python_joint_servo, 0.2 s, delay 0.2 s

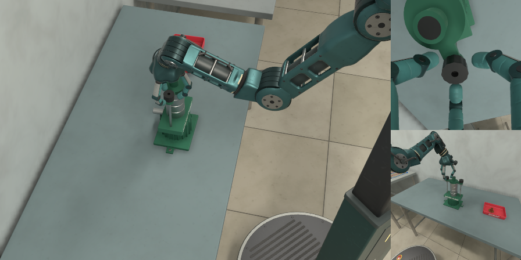R joints -41 26 87 -29 -85 -135, 479 272 253, -1 0 -100, -99 16 1, 46, tips 0 -32 152, 27 15 152, -26 15 152. Torso joints 833. Base. Camera -369 773 1363, 50 -35 -79, -57 -82 0
arm.servo_j([-0.708, 0.452, 1.513, -0.511, -1.485, -2.362])
arm.gripper.move(0.046)
arm.move_thumb(0.000, -0.032, 0.152)
arm.move_index(0.027, 0.015, 0.152)
arm.move_middle(-0.026, 0.015, 0.152)
torso.move(0.833)
base.move(0.000, 0.000, 0.000)

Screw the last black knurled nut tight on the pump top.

arm.servo_j([-0.635, 0.392, 1.611, -0.179, -1.328, -2.888])
arm.gripper.move(0.025)
arm.move_thumb(0.000, -0.022, 0.153)
arm.move_index(0.019, 0.011, 0.152)
arm.move_middle(-0.018, 0.010, 0.153)
